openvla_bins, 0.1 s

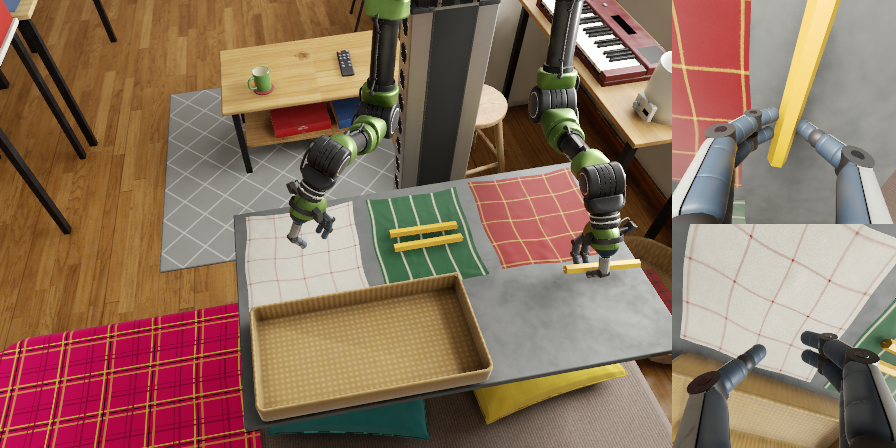R -57 32 1274, 6 63 78, 79 -51 35, 38, tips 0 -28 145, 12 26 147, -12 27 147. L 600 100 1258, 5 63 78, 24 75 -62, 20, tips 0 22 145, 12 -13 146, -12 -17 146. Base. Camera 1115, -5 -63 -78

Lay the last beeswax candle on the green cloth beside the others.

128 128 128 128 128 128 76 128 128 128 128 128 128 128 128 128 126 124 124 128 128 128 10 128 128 128 128 128 128 128 128 128 128 128 128
